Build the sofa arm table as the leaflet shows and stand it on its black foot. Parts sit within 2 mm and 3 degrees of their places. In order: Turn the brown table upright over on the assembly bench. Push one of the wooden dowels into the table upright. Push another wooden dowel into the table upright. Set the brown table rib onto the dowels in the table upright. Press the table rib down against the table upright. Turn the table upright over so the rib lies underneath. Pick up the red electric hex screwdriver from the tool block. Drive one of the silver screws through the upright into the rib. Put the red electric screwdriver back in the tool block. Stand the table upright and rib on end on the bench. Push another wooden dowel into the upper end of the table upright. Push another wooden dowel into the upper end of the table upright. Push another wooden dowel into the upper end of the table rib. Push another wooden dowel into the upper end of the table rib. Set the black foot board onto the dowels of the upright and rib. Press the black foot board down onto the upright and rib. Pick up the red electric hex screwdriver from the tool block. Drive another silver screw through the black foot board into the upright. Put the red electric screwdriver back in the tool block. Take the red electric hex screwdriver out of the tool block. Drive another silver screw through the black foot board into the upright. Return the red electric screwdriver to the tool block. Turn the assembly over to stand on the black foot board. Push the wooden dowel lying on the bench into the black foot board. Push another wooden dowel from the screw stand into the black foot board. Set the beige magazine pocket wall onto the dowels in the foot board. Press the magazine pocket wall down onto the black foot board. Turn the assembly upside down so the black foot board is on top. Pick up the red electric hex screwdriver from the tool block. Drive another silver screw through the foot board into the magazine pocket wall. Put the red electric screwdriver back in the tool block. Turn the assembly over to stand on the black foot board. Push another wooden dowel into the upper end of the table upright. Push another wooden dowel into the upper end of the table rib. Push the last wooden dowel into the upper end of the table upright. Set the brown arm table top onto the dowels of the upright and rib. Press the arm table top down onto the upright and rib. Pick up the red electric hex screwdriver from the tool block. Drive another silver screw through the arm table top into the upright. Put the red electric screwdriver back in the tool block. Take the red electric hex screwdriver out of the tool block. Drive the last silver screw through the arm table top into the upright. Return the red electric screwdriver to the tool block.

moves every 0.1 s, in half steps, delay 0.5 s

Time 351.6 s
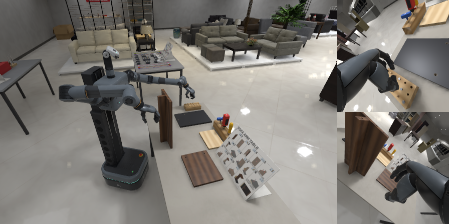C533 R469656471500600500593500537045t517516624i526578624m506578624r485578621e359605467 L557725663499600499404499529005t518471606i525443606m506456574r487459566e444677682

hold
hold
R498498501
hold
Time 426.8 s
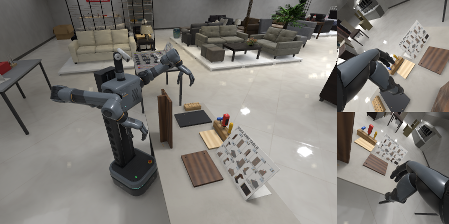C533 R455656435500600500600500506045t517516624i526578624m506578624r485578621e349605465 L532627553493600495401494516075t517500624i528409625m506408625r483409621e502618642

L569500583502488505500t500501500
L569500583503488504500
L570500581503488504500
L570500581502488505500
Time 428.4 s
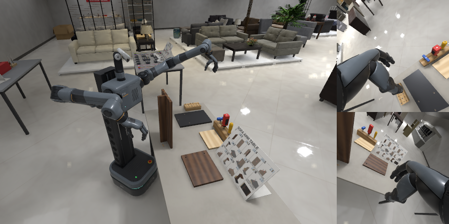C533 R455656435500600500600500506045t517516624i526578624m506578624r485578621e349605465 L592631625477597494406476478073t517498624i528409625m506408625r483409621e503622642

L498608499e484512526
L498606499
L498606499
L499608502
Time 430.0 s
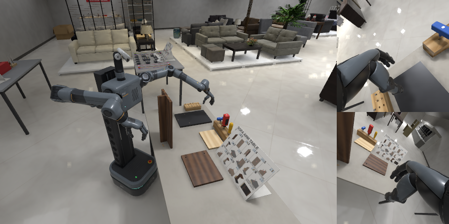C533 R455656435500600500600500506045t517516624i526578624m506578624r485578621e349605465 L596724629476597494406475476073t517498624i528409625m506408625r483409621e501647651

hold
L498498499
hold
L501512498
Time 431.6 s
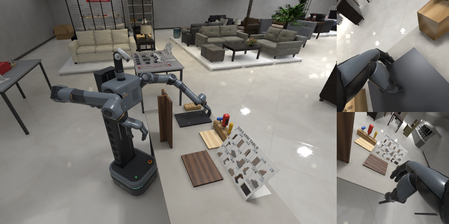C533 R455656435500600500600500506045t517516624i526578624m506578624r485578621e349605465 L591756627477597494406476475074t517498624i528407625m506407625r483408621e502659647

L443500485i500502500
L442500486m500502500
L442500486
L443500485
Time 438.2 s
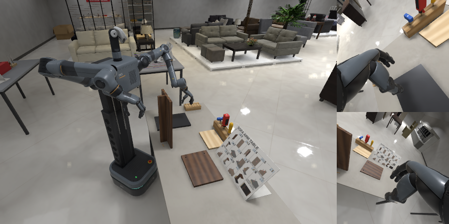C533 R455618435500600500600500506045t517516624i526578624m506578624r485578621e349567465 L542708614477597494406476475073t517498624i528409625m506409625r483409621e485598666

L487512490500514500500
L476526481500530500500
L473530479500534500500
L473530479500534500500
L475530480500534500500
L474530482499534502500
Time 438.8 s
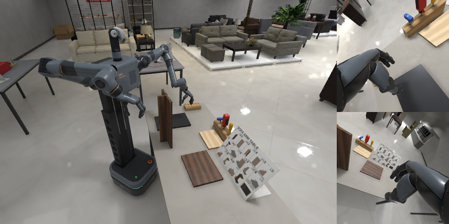C533 R455618435500600500600500506045t517516624i526578624m506578624r485578621e349567465 L542708614477597494406476477073t517498624i528409625m506409625r483409621e485598666

L473530479499536502500
L473530479500536500500
L471530478498534499500
L473528479498534499500
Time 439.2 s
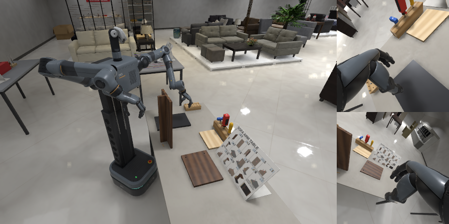C533 R455618435500600500600500506045t517516624i526578624m506578624r485578621e349567465 L536714610476597500403476499073t517498624i528409625m506409625r483409621e486601666

L473528479500534500500
L473530479499534502500
L473530479499534502500
L475528480500534500500
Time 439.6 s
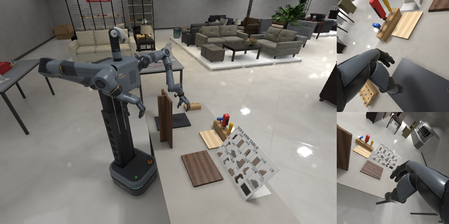C533 R455618435500600500600500506045t517516624i526578624m506578624r485578621e349567465 L531721606476597507406476525073t517498624i528409625m506409625r483409621e487606666

L475528480500534500500
L473530479500534500500
L472530481500534500500
L472528481500534500500e511520486
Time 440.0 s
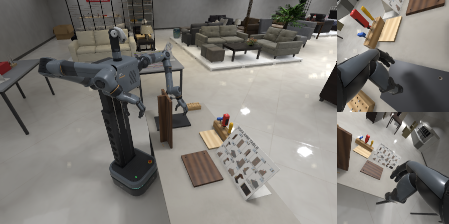C533 R455618435500600500600500506045t517516624i526578624m506578624r485578621e349567465 L524729601479597513418476551073t517498624i528409625m506409625r483409621e488613665

L472528481499534502500e516516482
L475528480497534501500
L473530479498534499500
L470530480500536500500
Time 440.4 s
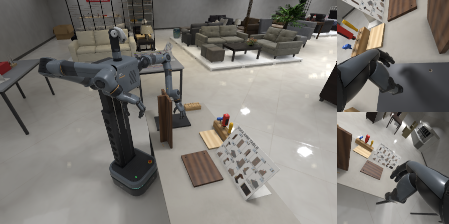C533 R455618435500600500600500506045t517516624i526578624m506578624r485578621e349567465 L519734597483597518432475569073t517498624i528409625m506409625r483409621e489617663

L472528481500534500500
L475526483500532500500
L486516489500520500500
L496504495
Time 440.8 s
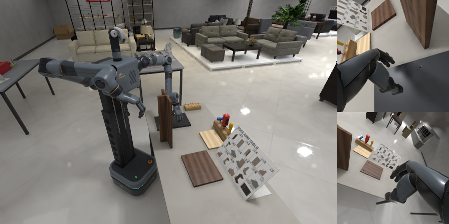C533 R455618435500600500600500506045t517516624i526578624m506578624r485578621e349567465 L513741593488597521452476584073t517498624i528409625m506409625r483409621e491622660

hold
hold
L502516501
L503532499
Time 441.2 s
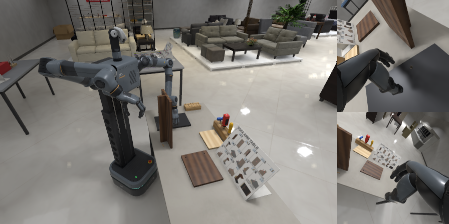C533 R455618435500600500600500506045t517516624i526578624m506578624r485578621e349567465 L507747589494597524476476594073t517498624i528409625m506409625r483409621e495626655

R500500500 L501536498
L503532499
L500520507
L498508515
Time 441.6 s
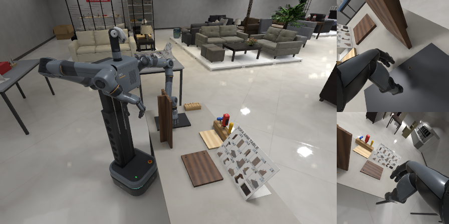C533 R455618435500600500600500506045t517516624i526578624m506578624r485578621e349567465 L507748588495597524478476594073t517498624i528409625m506409625r483409621e495628654

L495502523
L492500528
L490500540
L488502556
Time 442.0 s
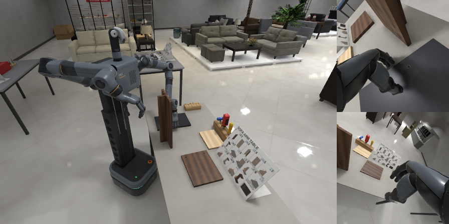C533 R455618435500600500600500506045t517516624i526578624m506578624r485578621e349567465 L508755588495597524478475594073t517498624i528409625m506409625r483409621e494633652

R501498503 L485502563i500502500m500502500
L485500563
L485500563i500503501m500503500
L486502562
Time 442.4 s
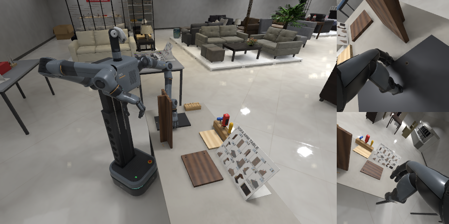C533 R455618435500600500600500506045t517516624i526578624m506578624r485578621e349567465 L507756592495597524478476595074t517498624i528407624m506407625r483408621e492633655

L485502559m500503500
L486500562i500503500m500503500
L485502563502498501500r500502500
L486502562m500503500
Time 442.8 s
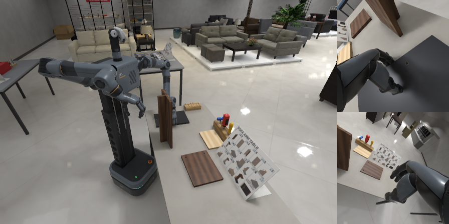C533 R455618435500600500600500506045t517516624i526578624m506578624r485578621e349567465 L504756604495597524478476595074t517498624i528408624m506407625r483408621e486630662

R497500501 L487500560m500503500
L486500562500500500500
L486500562
L486502562
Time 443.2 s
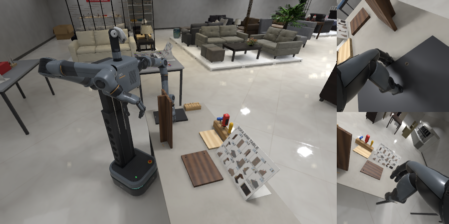C533 R455618435500600500600500506045t517516624i526578624m506578624r485578621e349567465 L501756616495597524478476595073t517498624i528408625m506408625r483408621e480628668

L486500562
L485500559i500501500
L488502556
L490500548
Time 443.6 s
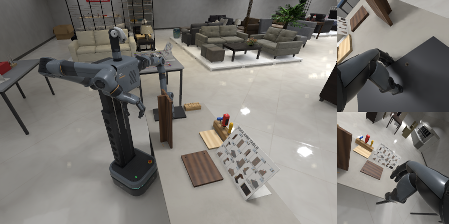C533 R455618435500600500600500506045t517516624i526578624m506578624r485578621e349567465 L498756628494597524478476594072t517498624i528409625m506409625r483408621e473626673

L492500537
L494500522
L499500502i500499500
L502500489
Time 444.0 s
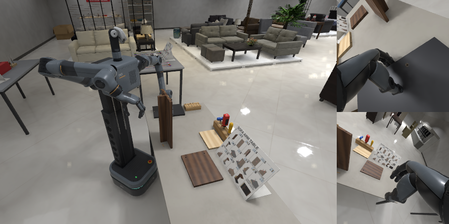C533 R455618435500600500600500506045t517516624i526578624m506578624r485578621e349567465 L495756642494597524478476595072t517498624i528410625m506409625r483408621e465624677

Lm500501500
Lm500498500r500499500
L501498498
hold
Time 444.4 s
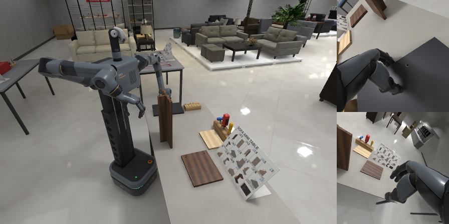C533 R455618435500600500600500506045t517516624i526578624m506578624r485578621e349567465 L493756649495597524478476595072t517498624i528410625m506409625r483408621e463624678

hold
hold
L501482498
L500464496
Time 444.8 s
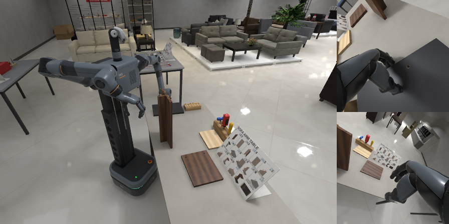C533 R455618435500600500600500506045t517516624i526578624m506578624r485578621e349567465 L494756647494597524478475594072t517498624i528409625m506410625r483409621e464624678

L500456496
L501460498
L501476498
L500492500
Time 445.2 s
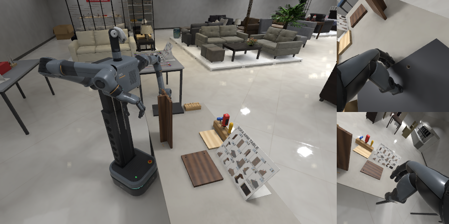C533 R455618435500600500600500506045t517516624i526578624m506578624r485578621e349567465 L494755647495597524478476594073t517498624i528409625m506409625r483409621e464622678

hold
hold
hold
B496500495
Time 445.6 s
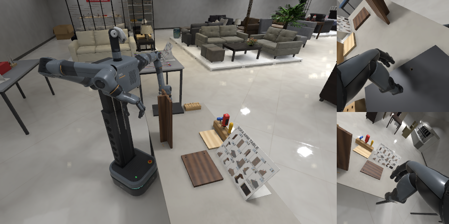C533 R455618435500600500600500506045t517516624i526578624m506578624r485578621e349567465 L494747646495597524478475594073t517498624i528409625m506409625r483409621e464615679

B488500486
B479500475
L496498500 B471501466
R488494505 B463501457
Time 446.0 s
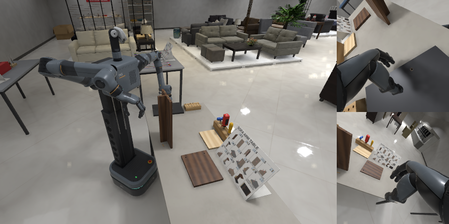C533 R455618435500600500600500506045t517516624i526578624m506578624r485578621e349567465 L494747646494597524478476594073t517498624i528409625m506409625r483409621e465614679

R492496503 B456502449
B450502442
B444503434
R496498505 L499500502 B441504430
